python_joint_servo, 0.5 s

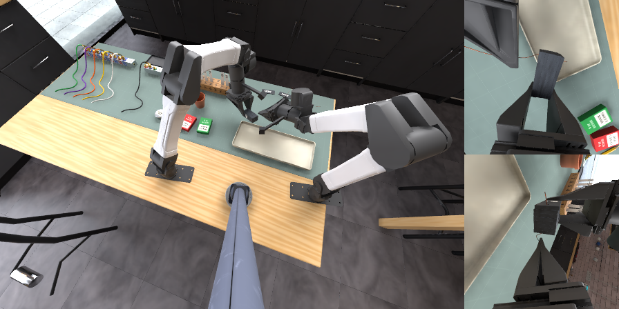R joints 27 1 146 -25 75 69, 371 -45 65, 61 61 -50, 21 49 85, 0. L joints 31 39 69 77 75 75, 363 17 67, -21 -18 -96, -69 72 2, 30. Camera -101 9 622, 41 6 -91, 16 -99 0
right.servo_j([0.476, 0.011, 2.550, -0.441, 1.309, 1.213])
right.gripper.move(0.000)
left.servo_j([0.544, 0.679, 1.205, 1.347, 1.308, 1.302])
left.gripper.move(0.030)

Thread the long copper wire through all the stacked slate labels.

right.servo_j([0.462, -0.016, 2.550, -0.411, 1.297, 1.206])
left.gripper.move(0.026)
